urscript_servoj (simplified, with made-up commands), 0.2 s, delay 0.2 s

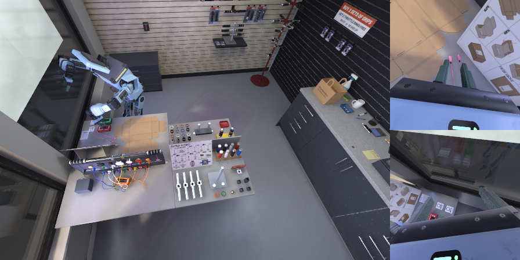R joints 142 39 -88 117 -99 102 -88, 478 -182 477, 63 -20 -75, -31 -95 -1, 108. L joints 120 28 -120 95 -101 98 -31, 514 277 182, 6 62 -78, 99 -11 -1, 28. Torso joints 465. Base. Camera 831 1609 1642, -48 -30 -82, -56 83 3
right: servoj([2.4707, 0.6728, -1.5310, 2.0433, -1.7194, 1.7764, -1.5376])
right: rq_move(4)
left: servoj([2.1026, 0.4830, -2.0941, 1.6608, -1.7682, 1.7155, -0.5341])
left: rq_move(189)
set_torso([0.465])
set_base([0.000, 0.000, 0.0000])

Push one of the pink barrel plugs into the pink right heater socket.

right: servoj([2.4708, 0.6735, -1.5306, 2.0442, -1.7190, 1.7765, -1.5374])
left: servoj([1.9214, 0.4525, -2.0969, 1.3776, -1.7103, 1.6813, -0.3848])
left: rq_move(196)
set_base([0.000, 0.000, -0.0001])
